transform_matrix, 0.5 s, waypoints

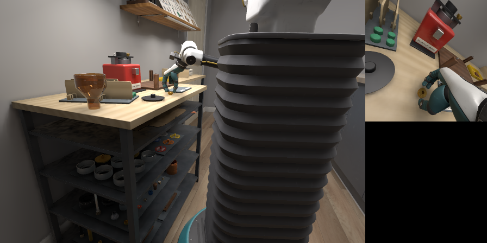R 342 -359 867, 0 0 -100, 81 -58 0, 34, tips 15 22 124, 24 70 125, 7 71 126, -10 40 66, -22 39 59. Base. Camera 256 624 1025, 2 -95 -32, -100 -3 2
matrix: 0.584 0.811 -0.004 0.342 0.811 -0.584 -0.004 -0.359 -0.006 -0.001 -1.000 0.867; gripper: 0.034; thumb: 0.015 0.022 0.124; index: 0.024 0.070 0.125; middle: 0.007 0.071 0.126; ring: -0.010 0.040 0.066; little: -0.022 0.039 0.059
base: 0.000 0.000 0.000

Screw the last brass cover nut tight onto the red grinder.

matrix: 0.577 0.817 -0.002 0.342 0.816 -0.577 -0.003 -0.359 -0.004 0.001 -1.000 0.857; gripper: 0.023; thumb: 0.015 0.032 0.124; index: 0.024 0.060 0.125; middle: 0.007 0.065 0.126; little: -0.021 0.039 0.059
